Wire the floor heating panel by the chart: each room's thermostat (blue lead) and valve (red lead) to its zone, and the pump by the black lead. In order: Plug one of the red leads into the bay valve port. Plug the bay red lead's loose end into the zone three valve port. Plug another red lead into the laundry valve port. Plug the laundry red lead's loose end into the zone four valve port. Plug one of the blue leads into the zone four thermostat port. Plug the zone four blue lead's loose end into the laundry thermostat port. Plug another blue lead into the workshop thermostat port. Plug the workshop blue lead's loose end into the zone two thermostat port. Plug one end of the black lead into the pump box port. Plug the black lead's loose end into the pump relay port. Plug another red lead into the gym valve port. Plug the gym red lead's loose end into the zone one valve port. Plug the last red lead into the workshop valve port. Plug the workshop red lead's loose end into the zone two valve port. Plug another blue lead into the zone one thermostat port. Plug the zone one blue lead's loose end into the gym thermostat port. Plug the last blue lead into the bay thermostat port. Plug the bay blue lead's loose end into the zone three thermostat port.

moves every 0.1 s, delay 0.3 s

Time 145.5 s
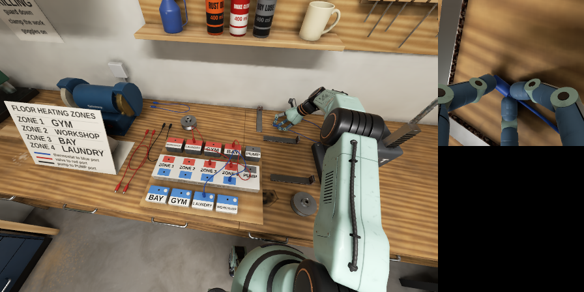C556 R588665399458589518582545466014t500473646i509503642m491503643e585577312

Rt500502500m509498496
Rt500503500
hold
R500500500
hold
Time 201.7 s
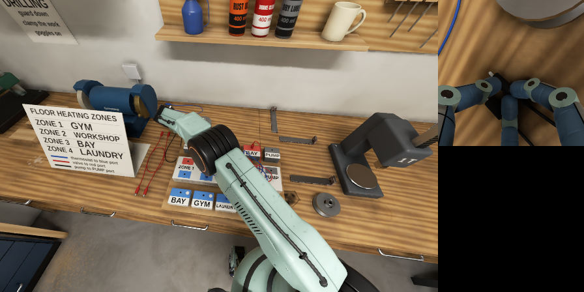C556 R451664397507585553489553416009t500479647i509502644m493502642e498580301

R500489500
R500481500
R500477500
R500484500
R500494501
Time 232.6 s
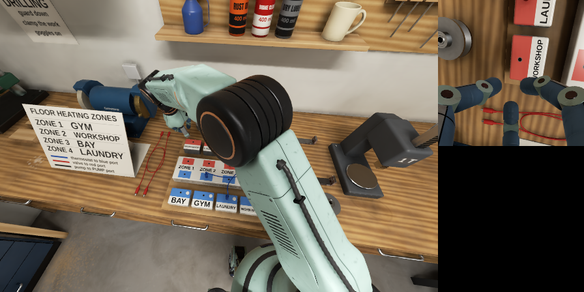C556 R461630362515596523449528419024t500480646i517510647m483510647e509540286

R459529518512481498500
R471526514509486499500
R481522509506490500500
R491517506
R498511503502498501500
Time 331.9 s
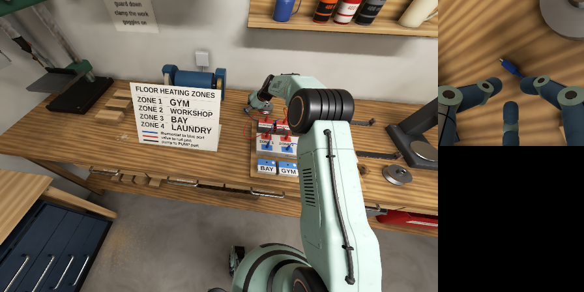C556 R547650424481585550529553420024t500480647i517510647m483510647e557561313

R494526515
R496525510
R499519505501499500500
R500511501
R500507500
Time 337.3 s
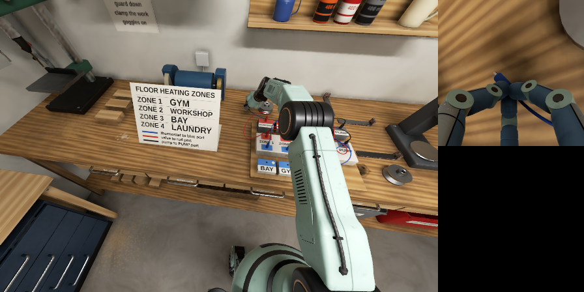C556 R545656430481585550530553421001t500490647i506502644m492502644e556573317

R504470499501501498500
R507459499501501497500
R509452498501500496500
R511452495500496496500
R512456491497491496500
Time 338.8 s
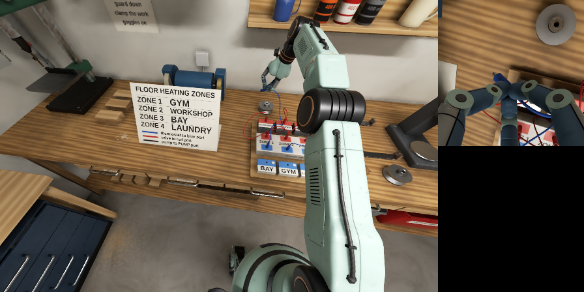C556 R561610409483597517589523461001t500490647i506502644m492502644e563562313

R512478468499466486500
R513479469501467486500
R514478468504467486500
R513479468506467487500
R513479468507467488500
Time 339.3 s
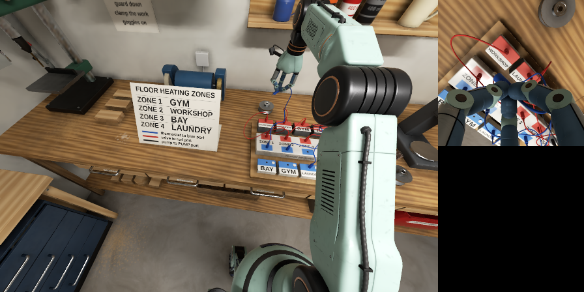C556 R568598392501600508598497522001t500490647i506502644m492502644e561544303

R513480468508467489500
R513485467509468490500
R512492466510470492500
R509504465510471494500
R507516462510473495500
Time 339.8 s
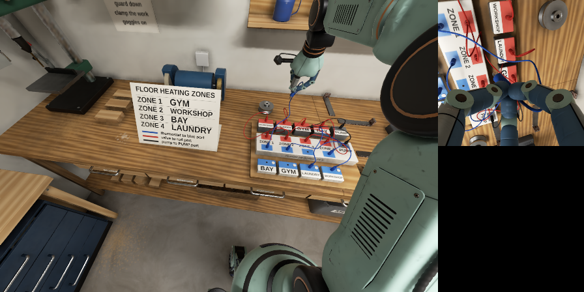C556 R576587376514595527564471571001t500490647i506502644m492502644e558519276

R505529460509475497500
R503536460509477498500
R502536465508480498500
R503533468507482499500
R502531470506483500500
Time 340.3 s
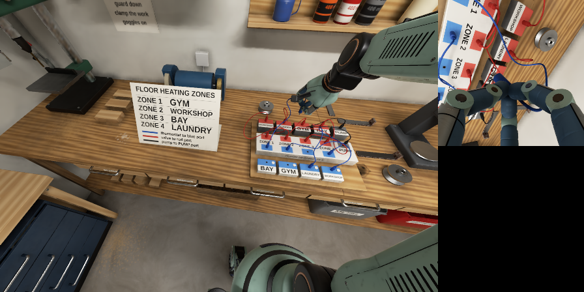C555 R579595357503587549519451585001t500490647i506502644m492502644e557508249

R502532470506483500500
R502533470506482500500
R501533473506483501500
R501536476506485501500
R501538483504489501500
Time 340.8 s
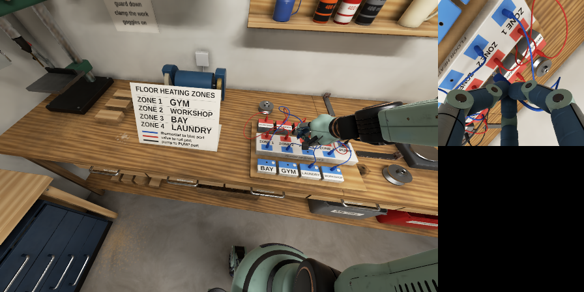C556 R580612340486580559491440579001t500490647i506501644m492502644e558506243

R501538489502493501500
R500534494
R500528498
R499520499
R499513499
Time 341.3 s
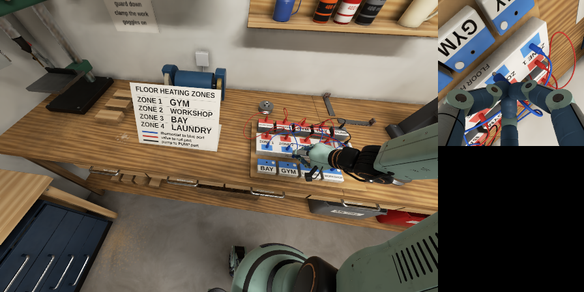C556 R580632330472574561477433571001t500490647i506501644m492502644e568510255

R500507500
R500503500
hold
hold
R500502499503499501500
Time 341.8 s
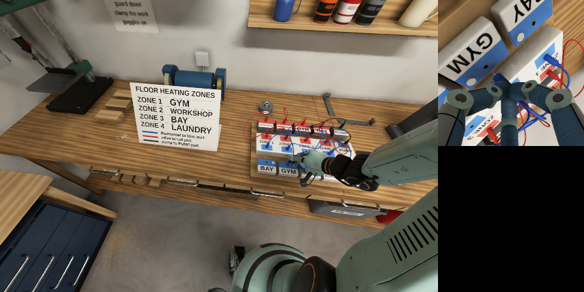C556 R580640330472574561477433571001t500490647i506501644m492502644e574515263

R501505498505499501500
R502509498506500502500
R502510498507500502500
R502508498
R501506499
R500505500
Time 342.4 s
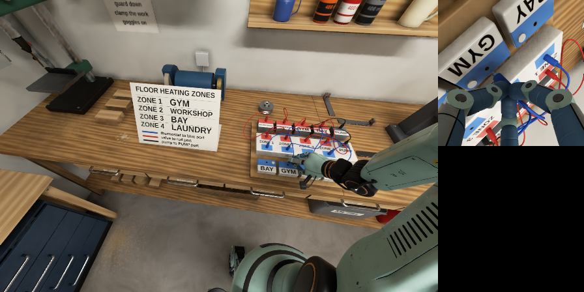C556 R580642329470570565477429566001t500490647i506501644m492502644e578517266

R500504500
hold
hold
hold
R500502500
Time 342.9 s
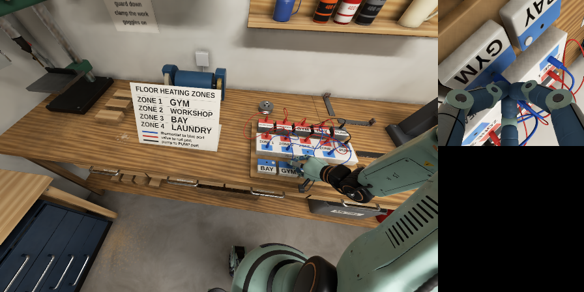C556 R581645329470567568478426563001t500490647i506502644m492502644e582520269

R501504501
R501505501
R500506500
R500507500t500500499
R500507500
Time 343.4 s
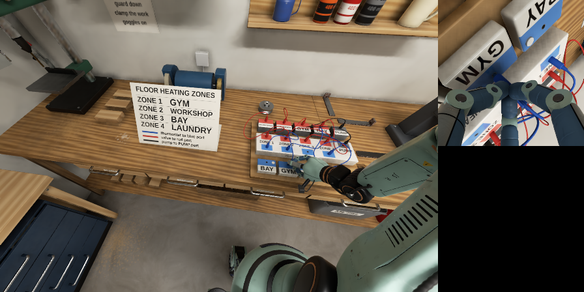C556 R581646329470567568478426563001t500490647i506502644m492502645e583520270

R499506500m512494493
Rm511493493
hold
Ri485494490
hold
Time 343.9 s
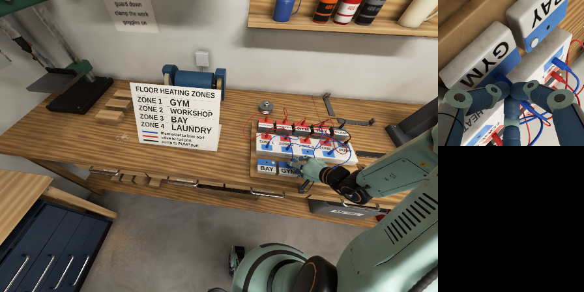C555 R581648329470567568478425563002t500490646i507503645m493505644e584522271

R499501500
R499499500
R500498500
R500498500
hold
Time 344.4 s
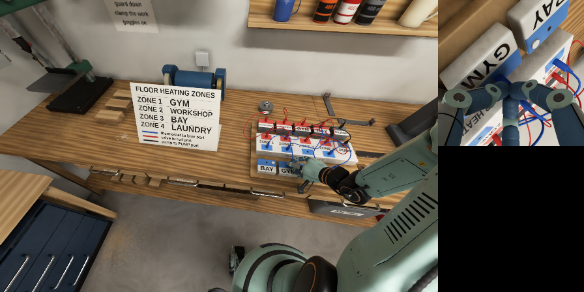C556 R581648329470567568478426563001t500489646i507502644m493503644e584522271

hold
Rt500494500i506507502m493508503
Rt500492500i513512503m488511503
Ri515514504m487513503
Ri509507502m493506501
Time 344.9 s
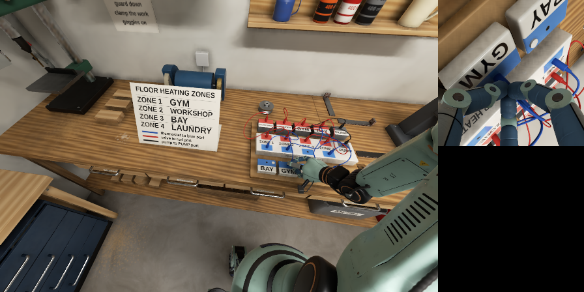C556 R581648329470567568478426564002t500488647i507500644m492501644e583521271

Ri502501500m499500500
Ri498498500
R500499500i498498500
R500496500m501499500
R500492500
R500485500
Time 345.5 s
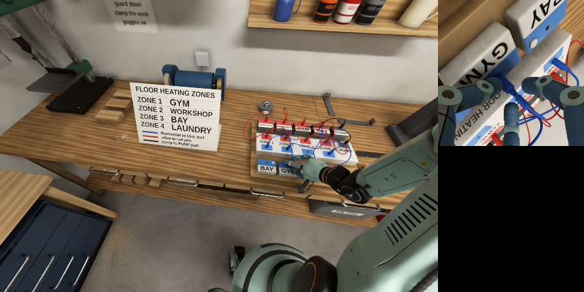C556 R581647329470567568478426564025t500481647i518511647m482511647e583521271

R500478500
R500469502501501500500
R499461505
R499453509502500501500
R499449514503500501500
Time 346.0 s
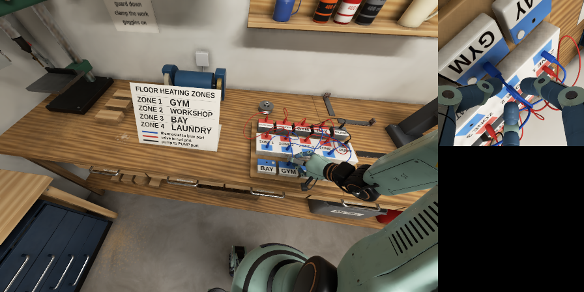C556 R581639329470567568478426564024t500481647i517510647m483510647e579517265

R498444519504500502500
R497438523505500502500
R496436524505500502500
R497438524505500502500
R497445522505500502500
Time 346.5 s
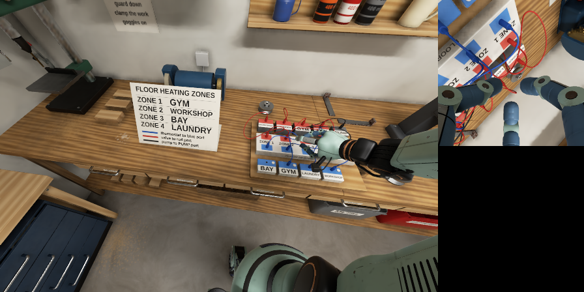C556 R580611336469563571480423560024t500481647i517510647m483510647e564508248

R497455518504500502500
R499469513503501501500
R499480508
R499490504
hold
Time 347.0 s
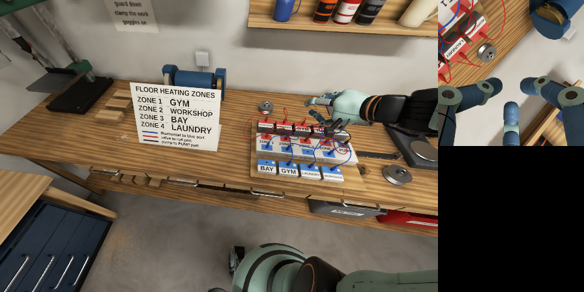C556 R578582347468557576482418554024t500481647i517510647m483510647e555505236

hold
hold
hold
B501502500
B501504500
B502506500
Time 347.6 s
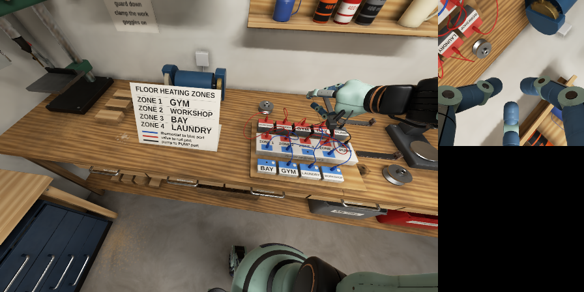C556 R578578348469557576482418554024t500481647i517510647m483510647e554505235

B502508500
B503510500
R500500500 B504512500
B504514500
B504516500
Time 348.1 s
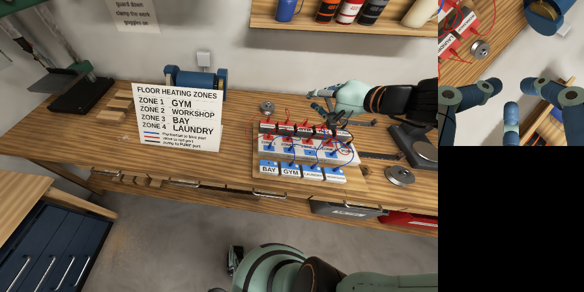C556 R578578348468556576482418554024t500481647i517510647m483510647e555505235

B505518500
B505520500
B506521500
B507523500
B507525500
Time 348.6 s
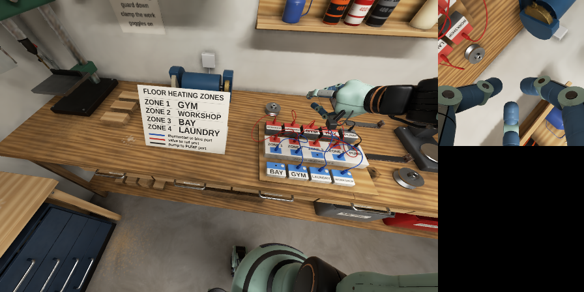C555 R578578348468556576482417554024t500481647i517510647m483510647e555505235

B507527500
B508528500
B508529500
B509531500
B509532500
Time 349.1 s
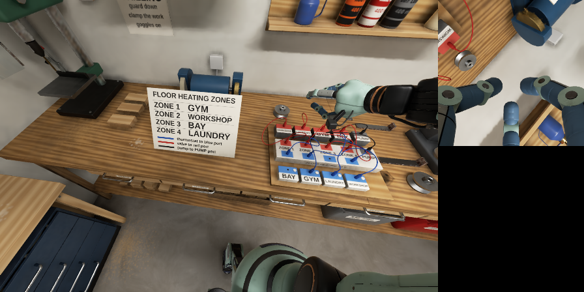C556 R578578348468556576482418554024t500481647i517510647m483510647e556505235

B509533500
B509535500
B510536500
B511537500
B511538500
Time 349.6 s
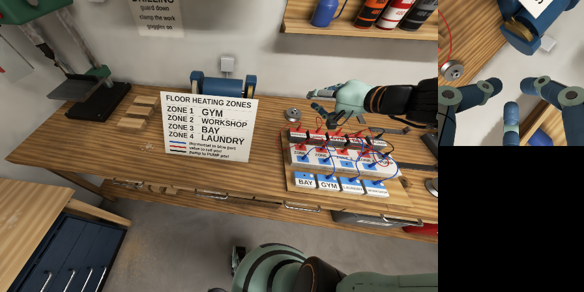C556 R578578348468556576482418554024t500481647i517510647m483510647e556505235

B510538500
B510539500
B511540500
B512540500
B512540500
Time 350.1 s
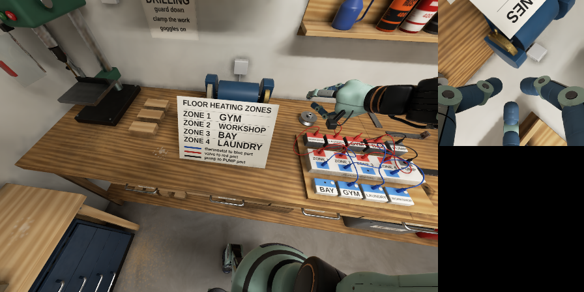C556 R578578348468556576482418554024t500481647i517510647m483510647e556505234

B511541500
B511541500
B511541500
B511540500
B512541500
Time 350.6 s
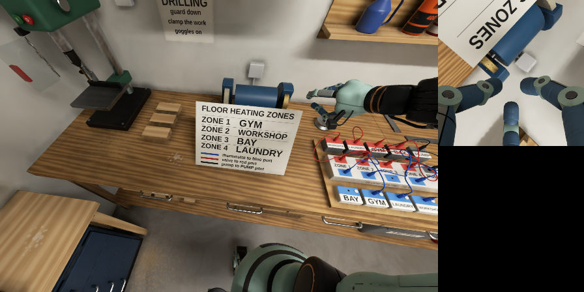C556 R578578348468556576482418554024t500481647i517510647m483510647e556505234

B512541500
B511541499
B511540499
B511539500
B511538501
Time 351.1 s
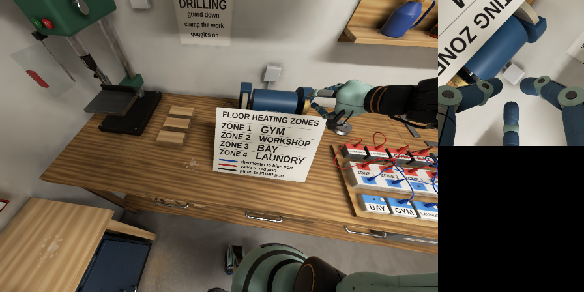C556 R578578348469556576482418554024t500481647i517510647m483510647e557505234

B510538500
B510537500
B510536500
B510535500
B510534500
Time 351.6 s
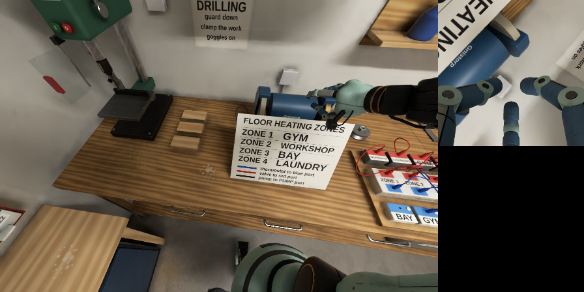C556 R578578348468556576482418554024t500481647i517510647m483510647e556505234

B509532500
B508531500
B508530500
B508529500
B508527500
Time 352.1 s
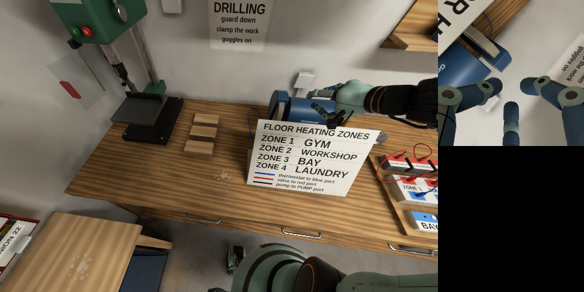C556 R578578348469557576482418554024t500481647i517510647m483510647e556505234

B507525500
B507524500
B506522500
B505520500
B505519500
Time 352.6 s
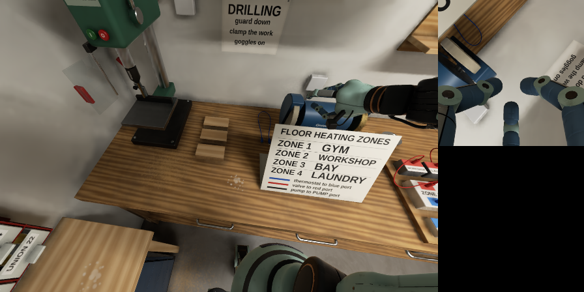C556 R578578348469556576482418554024t500481647i517510647m483510647e556505235

B505517500
B504515500
B504513500
B503511500
B502509500
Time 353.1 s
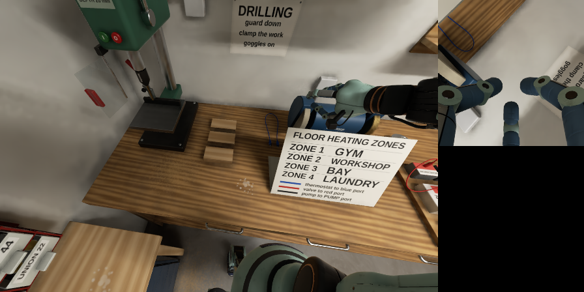C556 R578578348469556576482418554024t500481647i517510647m483510647e555505235

B502507500
B502504500
B501502500
hold
hold
